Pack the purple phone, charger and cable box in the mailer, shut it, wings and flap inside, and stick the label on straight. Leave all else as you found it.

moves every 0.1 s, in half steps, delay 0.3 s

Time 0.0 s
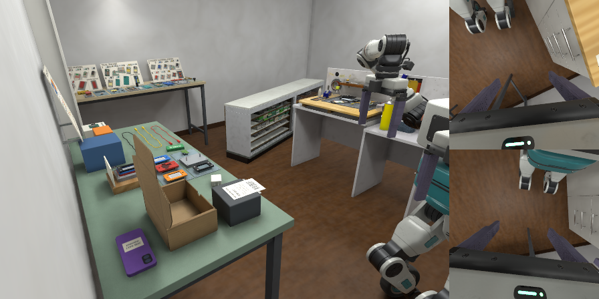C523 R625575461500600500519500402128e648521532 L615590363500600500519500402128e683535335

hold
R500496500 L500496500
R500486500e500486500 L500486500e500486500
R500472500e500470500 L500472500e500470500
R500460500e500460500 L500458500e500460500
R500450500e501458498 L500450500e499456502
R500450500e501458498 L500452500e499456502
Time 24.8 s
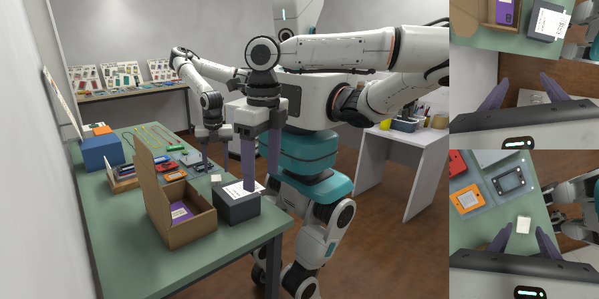C523 R488613466500600500600500504062e455518528 L518572378500600500565500576083e590506358

R500502500
R500510500
R498520499500498500500
R498534499
R498542499500498500500
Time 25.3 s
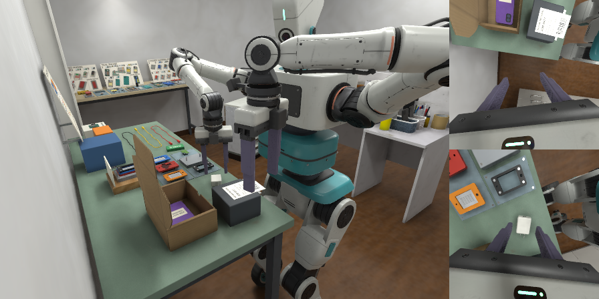C523 R487614466500600500600500504062e455518528 L518572378500600500565500576083e590506358

R499538497500498500500
R499528497500498500500
R500514500
hold
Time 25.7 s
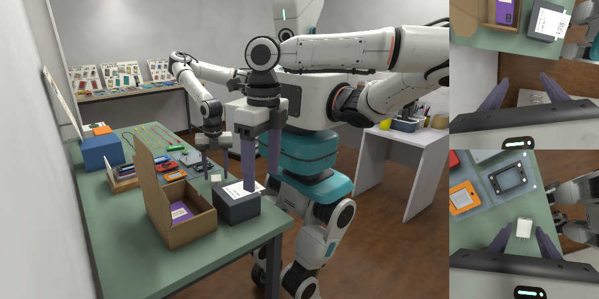C523 R487621466500600500600500505062e454522526 L518572378500600500565500576083e590506358

R500500500
R500500500500500500460
R500500500500500500460
R500500500500500500460
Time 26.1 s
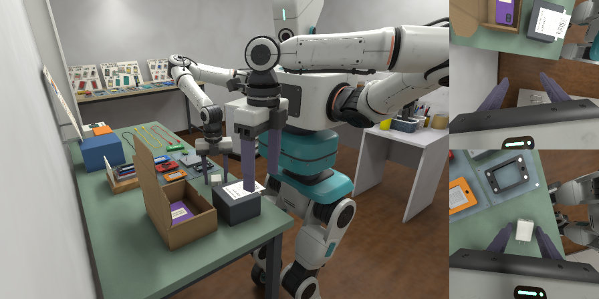C523 R487625466500600500600500506062e453524524 L518572378500600500565500576083e590506358

hold
R500500500500500500460
R500500500500500500490
R500500500500500500490
R500500500500500500490
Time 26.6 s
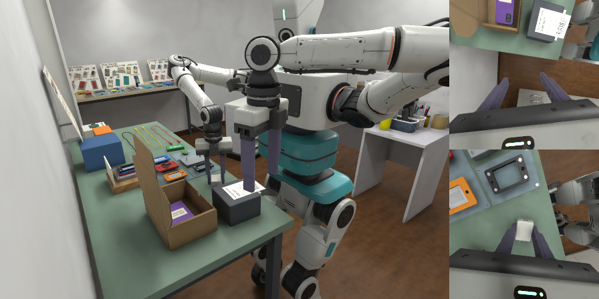C523 R487625466500600500600500506039e453524524 L518572378500600500565500576083e590506358

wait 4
R500486500
R499470497e506478506
R496452486500508500500e509468503
R492438470500518500500e512464496
R486436449498530499500
R481442432497540501500
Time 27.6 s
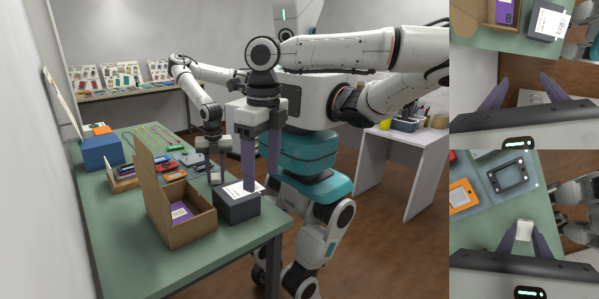C523 R487622466500600500600500506039e454522525 L518572378500600500565500576083e590506358

R478450423497544501500
R478458418496544499500
R475464413496544499500
R474468410498544499500
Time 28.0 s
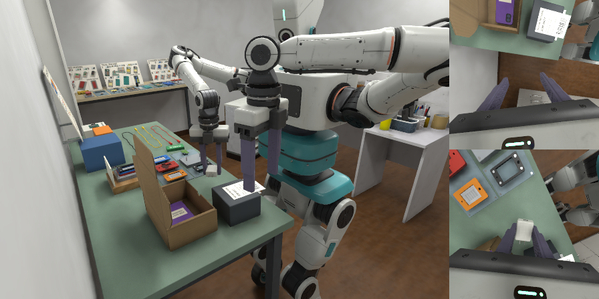C523 R484608455500600499599500484039e456515521 L518572378500600500565500576083e590506358

R475474407498544499500e522492429
R475480407498544499500e526498426
R475486407500544500500e530506421
R477494409502542501500e535516419
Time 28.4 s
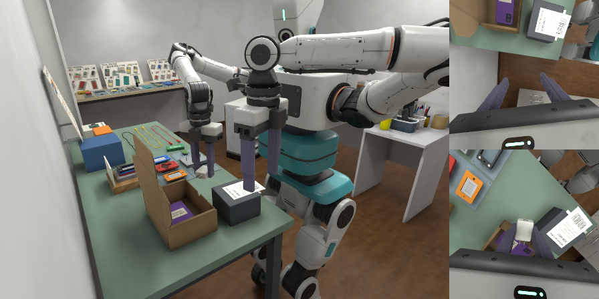C523 R479600437500600498588499452039e459513508 L518572378500600500565500576083e590506358

R476504417502538501500e535522423
R478514431502532501500
R480520453500520500500
R485520476499510502500
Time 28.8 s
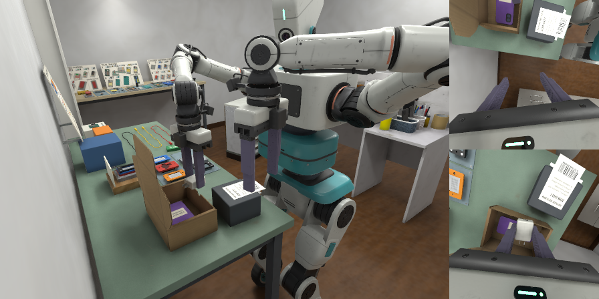C523 R474597416500600499567499426039e466515490 L518572378500600500565500576083e590506358

R491512490
hold
hold
hold
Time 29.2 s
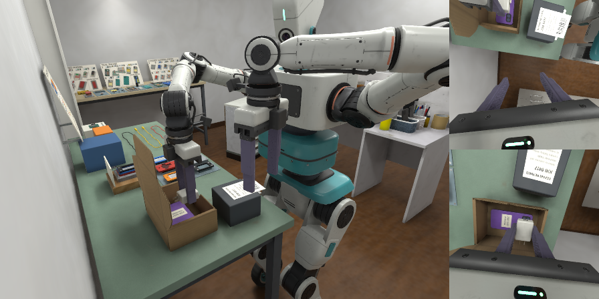C523 R470600405500600500554500416039e471521479 L518572378500600500565500576083e590506358

R496512499
R494526498
R492548497
R491564497
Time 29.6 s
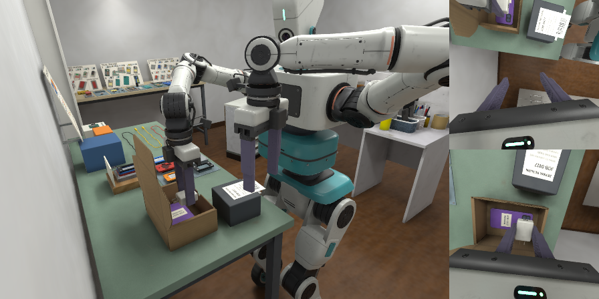C523 R469601405500600500553500416039e471521479 L518572378500600500565500576083e590506358

R492566497
R499558497
R500542500
R500526500500500500510
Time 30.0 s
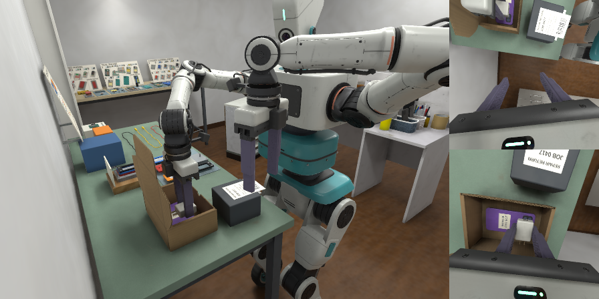C523 R467613404500600500554500416039e471527478 L518572378500600500565500576083e590506358

R500512500
hold
hold
hold
